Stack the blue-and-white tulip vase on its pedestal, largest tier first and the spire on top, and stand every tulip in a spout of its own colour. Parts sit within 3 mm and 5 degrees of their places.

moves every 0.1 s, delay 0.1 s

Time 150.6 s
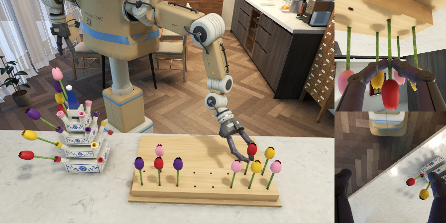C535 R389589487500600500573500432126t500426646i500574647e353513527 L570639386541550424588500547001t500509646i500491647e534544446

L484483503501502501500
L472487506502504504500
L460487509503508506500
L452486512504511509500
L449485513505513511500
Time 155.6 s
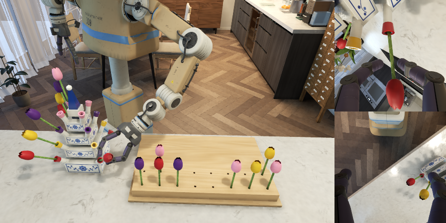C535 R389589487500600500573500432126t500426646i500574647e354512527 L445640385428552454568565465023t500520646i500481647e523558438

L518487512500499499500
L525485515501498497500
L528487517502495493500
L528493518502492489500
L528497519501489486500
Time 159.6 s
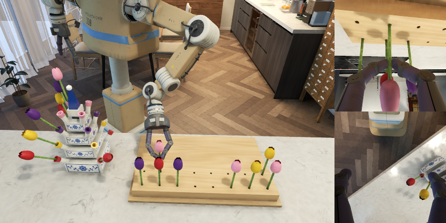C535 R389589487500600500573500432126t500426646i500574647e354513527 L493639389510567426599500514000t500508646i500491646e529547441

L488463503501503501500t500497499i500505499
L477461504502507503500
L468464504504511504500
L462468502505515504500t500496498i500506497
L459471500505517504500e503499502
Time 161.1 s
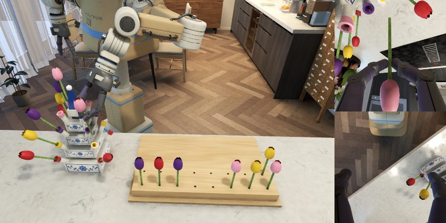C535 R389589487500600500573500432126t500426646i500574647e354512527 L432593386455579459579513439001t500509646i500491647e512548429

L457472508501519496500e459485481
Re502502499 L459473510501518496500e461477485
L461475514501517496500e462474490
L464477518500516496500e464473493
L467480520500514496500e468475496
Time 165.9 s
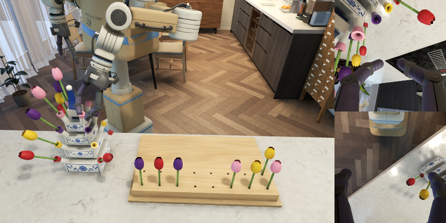C535 R389589487500600500573500432126t500426646i500574647e354513527 L439600389463585462583511445022t500520646i500481647e515541430

L543529498497480499500
L544528500497481499500
L546528502496481498500
L548527503495481498500
L548526503495481498500
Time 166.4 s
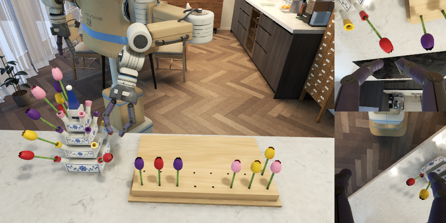C535 R389589487500600500573500432126t500426646i500574647e354513527 L463616388481582447597507477022t500520646i500481647e527544439

L549524503495481498500
L550523503494482498500
L552522503493482497500
L553520502492482497500
L551518501492482497500
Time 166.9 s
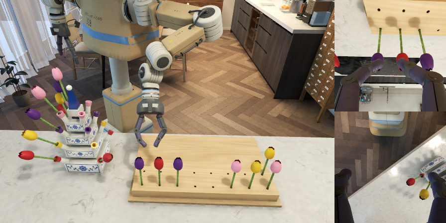C535 R389589487500600500573500432126t500426646i500574647e354513527 L490628388504576435600502509022t500520646i500481647e534544447

L553517500492482496500
L550514499491483496500
L551513498490483495500
L550512497491483495500
L549511494491483496500
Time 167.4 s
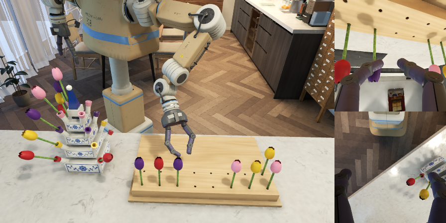C535 R389589487500600500573500432126t500426646i500574647e354513527 L518636386531564430592498539022t500520646i500481647e534544447

L551509491490484496500
L551508489491486495500
L548506487493489496500
L543505485494492497500
L534506485496495498500
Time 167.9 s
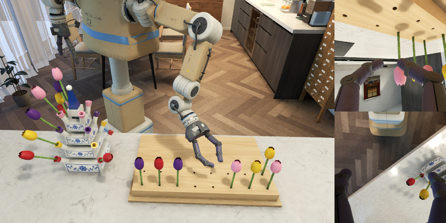C535 R389589487500600500573500432126t500426646i500574647e354513527 L544641379551551431580500559022t500520646i500481647e530549442

L525508484
L516509485500499500500
L511508488
L507505493
L503501498
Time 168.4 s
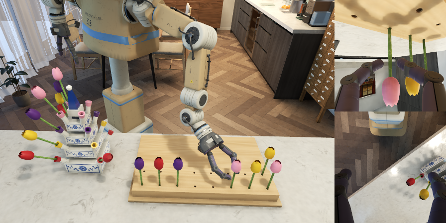C535 R389589487500600500573500432126t500426646i500574647e353513527 L553646371553550432579500561022t500520646i500481647e525554439

hold
hold
Lt500494500i500505500
hold
Lt500494500i500505500
Lt500494500i500505500
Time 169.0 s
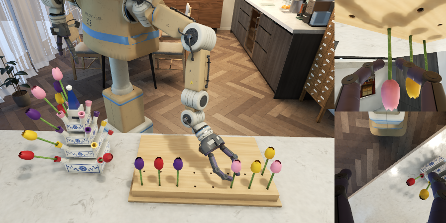C535 R389589487500600500573500432126t500426646i500574647e353513527 L553646371553550432579500561013t500515646i500485647e525554439

Lt500494500i500505500
Lt500494500i500505500
Lt500494500i500506500
Lt500498499i500503499
Lt500495497i500508496
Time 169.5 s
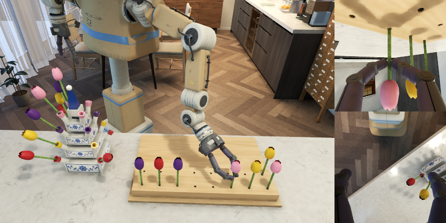C535 R389589487500600500573500432126t500426646i500574647e353513527 L553646371553550432579500561003t500508647i500489648e525554439

Li500509495
L500493501t500493497i500510496
L500483502
L500473502
L500467502
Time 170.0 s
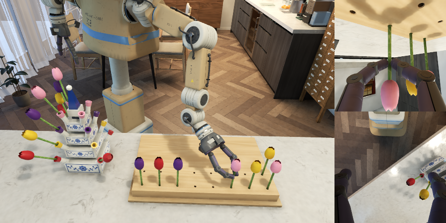C535 R389589487500600500573500432126t500426646i500574647e353513527 L553642371553550432579500561001t500508646i500490647e529550441

L495463503500502501500
L486457504501506501500
L477457506502511502500
L471461509502516503500
L469469511502519503500e516479529
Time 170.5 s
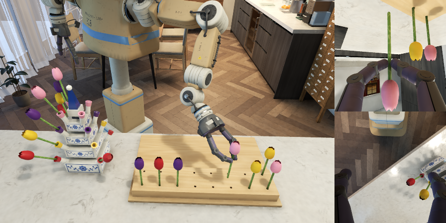C535 R389589487500600500573500432126t500426646i500574647e353513527 L546623373545553428585500553001t500508646i500490647e540537455

L469474511502520503500
L470479511501520503500
L470480512501520503500
L470482514500520502500
L469482515500520502500
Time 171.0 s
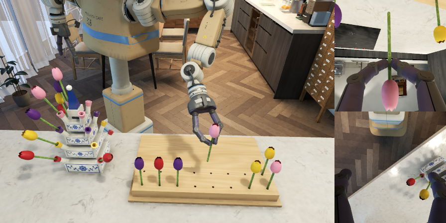C535 R389589487500600500573500432126t500426646i500574647e354513527 L530611378516557419598503521001t500508646i500490647e544527467

L468482515500520502500
L468483515499520502500
L469484516498520502500
L469485517498520502500e503495514
L469485517498520502500e502496512
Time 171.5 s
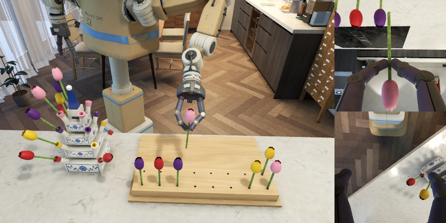C535 R389589487500600500573500432126t500426646i500574647e354513527 L512603385485556418599506486001t500508646i500490647e546522475

L469485517498519502500e501496510
L469485517497520501500
L469486517497520501500
L469487517496520501500
L469487518496519501500
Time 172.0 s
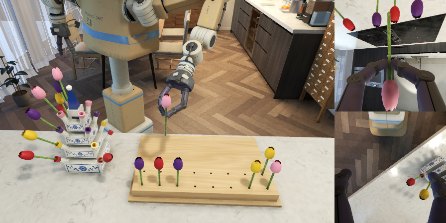C535 R389589487500600500573500432126t500426646i500574647e354513527 L496596393457552426588507453001t500508646i500490647e546519479

L470487518496519501500
L471488518496519501500
L471488518495519501500
L470488518495519502500
L471489517495519502500
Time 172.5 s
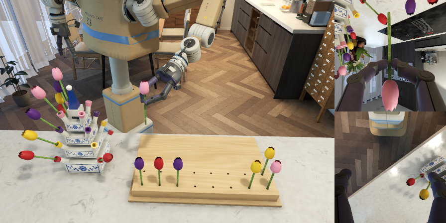C535 R389589487500600500573500432126t500426646i500574647e354513527 L479590402433546441567503426001t500508646i500490647e545518479

L472489517495519501500
L473489516494519501500
L472489517494519501500
L473490517494519501500
L474491516494518501500
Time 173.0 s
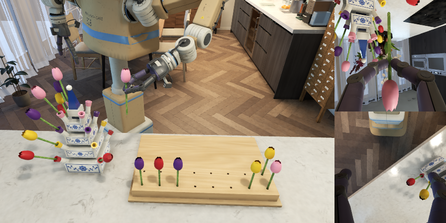C535 R389589487500600500573500432126t500426646i500574647e354513527 L464585410416540463539495408001t500508646i500490647e544519474

L474491516494519501500
L474491516494519501500
L475491516494518501500
L473490517494518502500
L470490518494518502500
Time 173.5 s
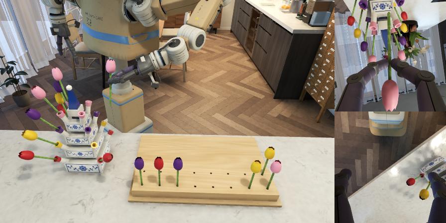C535 R389589487500600500573500432126t500426646i500574647e354513527 L450581418407535488507485401001t500508646i500490647e542522465

L469491519494517501500
L470491519495514501500
L474493516496510501500
L481498512498506500500
L490505506499502500500
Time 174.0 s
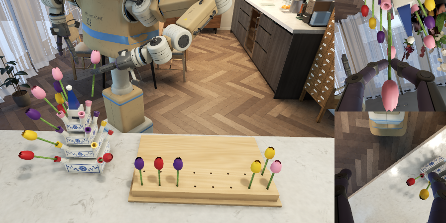C535 R389589487500600500573500432126t500426646i500574647e354513527 L436578427406533509483477404001t500508646i500490647e539526457

L496507502
hold
hold
hold
L498505500501500500500
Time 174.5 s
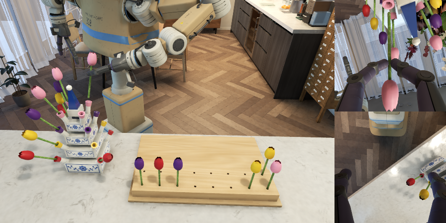C535 R389589487500600500573500432126t500426646i500574647e354513527 L434580427406533509482477404001t500508646i500490647e538528455

L497513497501500499500
L497517496
L497517497
L496516499500500500500
L496515499
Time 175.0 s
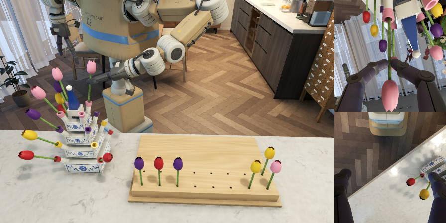C535 R389589487500600500573500432126t500426646i500574647e354513527 L432589425406534510482478404001t500508646i500490647e536533450

L497512500
L498509500
L499504501
hold
hold
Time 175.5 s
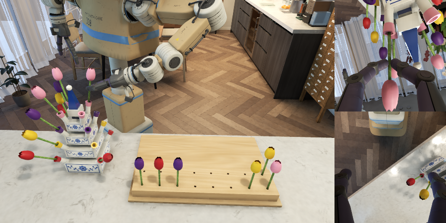C535 R389589487500600500573500432126t500426646i500574647e354513527 L431593424406534510482478404001t500508646i500490647e534535448

hold
Lt500497499i500504499
Lt500499500i500501500
Lt500502500i500498500
Lt500504500i500496500
Lt500512499i500490499
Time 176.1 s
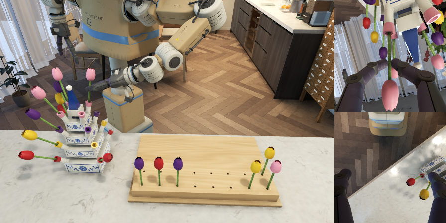C535 R389589487500600500573500432126t500426646i500574647e354513527 L431593424406534510482478404005t500510647i500488647e534535448

hold
Lt500507500i500494500
Li500498500
L505497501
L513494500
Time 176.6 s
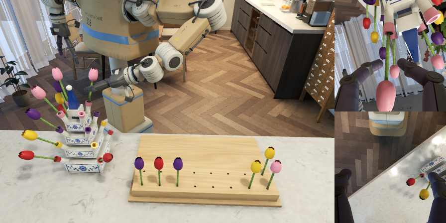C535 R389589487500600500573500432126t500426646i500574647e354513527 L432593424406534510482478404023t500520646i500480646e535535448

L517495498
L515500495
L511511488501497500500
L509524480502494501500
L511535476504490501500
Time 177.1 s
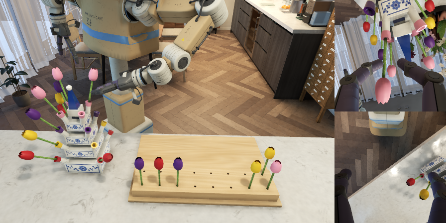C535 R389589487500600500573500432126t500426646i500574647e354513527 L439597418406533507486479403023t500520646i500480646e535535448

L515541474505486501500
L520543474505483500500
L524544476505481500500
L528542479505480500500
L533541481506479500500
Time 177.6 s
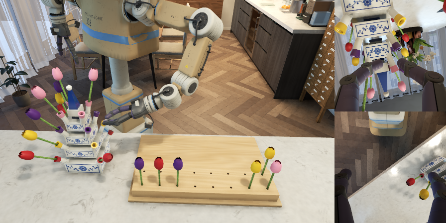C535 R389589487500600500573500432126t500426646i500574647e353513527 L450620404407533483514489402023t500520646i500480646e530547442

L537539483505480500500
L541536485505480499500
L544530488505480499500
L548526490505479498500
L551522491505479498500
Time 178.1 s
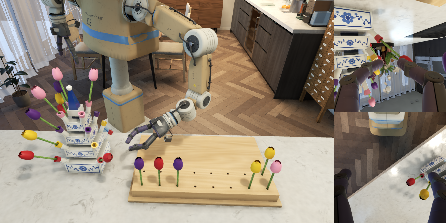C535 R389589487500600500573500432126t500426646i500574647e353513527 L472639395418538456546497411023t500520646i500480646e527560442

L552517491504479498500
L552512489504479497500
L551507488504479497500
L548501486504480497500
L546496483504481496500
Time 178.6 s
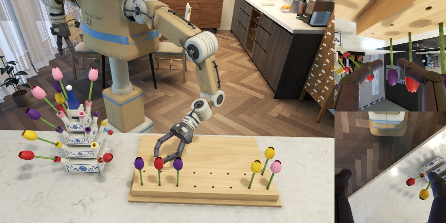C535 R389589487500600500573500432126t500426646i500574647e353513527 L499645388440545434574501433023t500520646i500480646e529563445

L539492481504484496500
L528491480502489497500
L515494481501493498500
L502500483
L495505484
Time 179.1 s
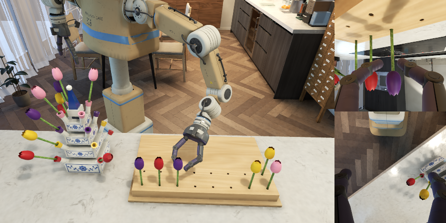C535 R389589487500600500573500432126t500426646i500574647e353513527 L511644378454550427585500447023t500520646i500480646e530558444

L492507487
L493505492
L496501497
hold
hold
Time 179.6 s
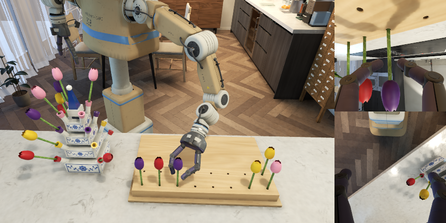C535 R389589487500600500573500432126t500426646i500574647e353513527 L509646373454550427585500447023t500520646i500480646e528562444

Lt500494500i500505500
hold
Lt500494499
Lt500494500i500505500
Lt500495500i500505500
Lt500495500
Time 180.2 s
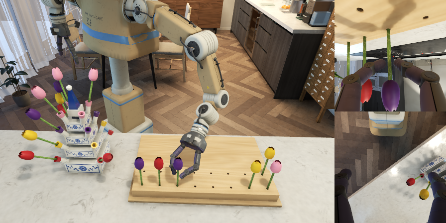C535 R389589487500600500573500432126t500426646i500574647e353513527 L509646373454550427585500447009t500512646i500486646e528562444

Lt500495500i500505500
Lt500495500i500505500
Lt500497498i500505498
Lt500495497i500509496
L500496502
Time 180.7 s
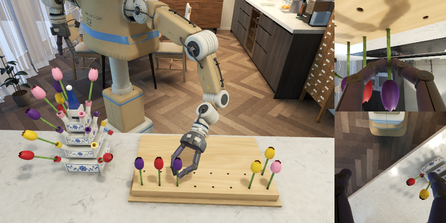C535 R389589487500600500573500432126t500426646i500574647e353513527 L509646373454550427585500447003t500508647i500489647e528561444

L499488502t500493497i500509496
L499479502
L499473502i500509497
L499473503
L496476508499502501500
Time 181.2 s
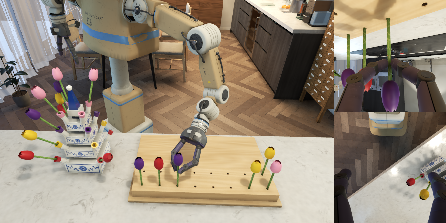C535 R389589487500600500573500432126t500426646i500574647e353513527 L509638373454550427585500447001t500508646i500490646e531551443

L492480517499504501500
L485479528497508502500
L479476535496511503500
L474474538494515504500
L470474539493517504500
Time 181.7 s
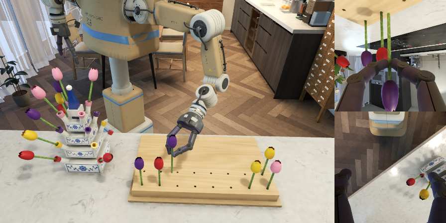C535 R389589487500600500573500432126t500426646i500574647e353513527 L502627385445546431578500437001t500508646i500490647e532542445

L467475538493518505500e504495504
L465475536492518505500
L462475534492518505500
L461476534492518504500
L460476533491517504500
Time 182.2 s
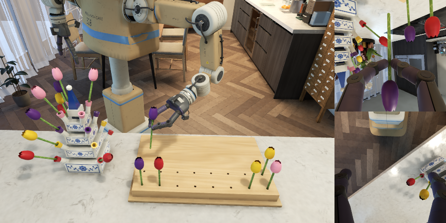C535 R389589487500600500573500432126t500426646i500574647e353513527 L483615403423533445556495418001t500508646i500490647e534538446

L458477533491517504500
L458478532491517505500
L459478532491517505500
L459478532490516504500
L458479533490515504500
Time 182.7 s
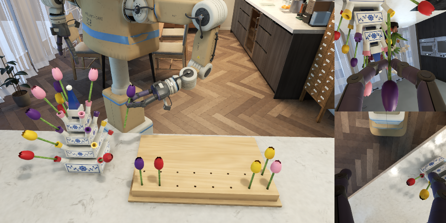C535 R389589487500600500573500432126t500426646i500574647e354513527 L462603419409520465532484407001t500508646i500490647e533535446

L461480532493512503500
L465482530495509502500
L472487525
L478492520
L486500511
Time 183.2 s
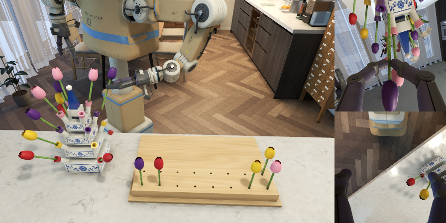C535 R389589487500600500573500432126t500426646i500574647e354513527 L444595433404514477519475405001t500508646i500490647e533535446

L493505503
L497505500
hold
hold
hold
